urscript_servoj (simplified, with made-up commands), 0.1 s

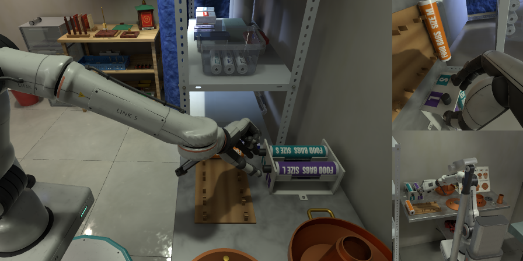R joints -8 17 102 -98 -46 37, 724 224 122, 70 9 -71, -13 99 0, 62, tips 21 27 177, 32 110 178, 9 110 178, -14 57 93, -30 56 84. Torso joints 400. Base. Camera 640 -357 653, -12 80 -59, 99 14 -1
servoj([-0.1349, 0.3017, 1.7803, -1.7041, -0.7993, 0.6488])
rq_move(140)
set_thumb([0.021, 0.027, 0.177])
set_index([0.032, 0.110, 0.178])
set_middle([0.009, 0.110, 0.178])
set_ring([-0.014, 0.057, 0.093])
set_little([-0.030, 0.056, 0.084])
set_torso([0.400])
set_base([0.000, 0.000, 0.0000])

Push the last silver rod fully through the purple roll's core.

servoj([-0.1503, 0.1763, 1.8685, -1.7499, -0.8000, 0.7176])
rq_move(142)
set_thumb([0.022, 0.026, 0.177])
set_index([0.034, 0.107, 0.178])
set_middle([0.009, 0.107, 0.178])
set_ring([-0.014, 0.058, 0.094])
set_little([-0.030, 0.056, 0.085])
